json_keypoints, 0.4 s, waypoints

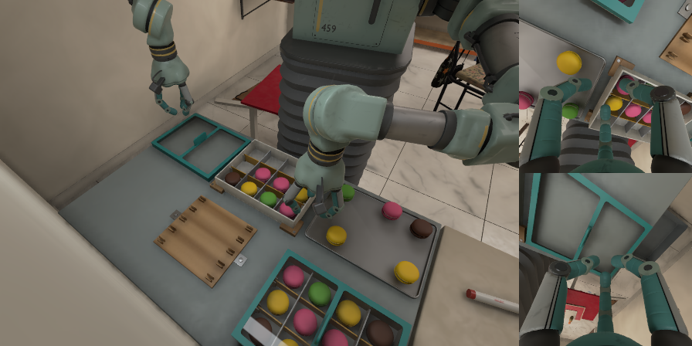R 318 -386 119, 0 0 -100, -23 -97 0, 21, tips 0 -19 147, 16 9 146, -16 9 147. L 465 42 80, 2 -2 -100, 69 -73 3, 48, tips 0 32 146, 27 -16 147, -28 -16 147. Base. Camera 801 77 553, -60 -28 -75, -40 92 -2
{"right": {"points": [318.0, -386.5, 239.3, 323.2, -366.2, 119.3, 313.5, -406.5, 119.2], "thumb": [0.0, -18.7, 146.5], "index": [16.2, 9.1, 146.4], "middle": [-16.4, 9.2, 146.5]}, "left": {"points": [462.8, 45.0, 199.7, 487.9, 17.5, 80.7, 441.5, 66.5, 78.7], "thumb": [0.0, 31.8, 146.5], "index": [27.2, -15.7, 146.7], "middle": [-27.8, -16.2, 146.9]}, "base": [0.0, 0.0, 0.000]}

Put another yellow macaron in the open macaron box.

{"right": {"points": [318.1, -386.2, 239.2, 323.3, -366.0, 119.3, 313.6, -406.3, 119.2], "thumb": [0.0, -18.8, 146.5], "index": [16.6, 9.2, 146.5], "middle": [-16.8, 9.2, 146.6]}, "left": {"points": [481.9, 137.7, 194.1, 507.0, 114.6, 74.2, 457.1, 160.4, 74.1], "thumb": [0.0, 31.8, 146.4], "index": [27.3, -15.9, 146.6], "middle": [-28.0, -16.1, 146.8]}}
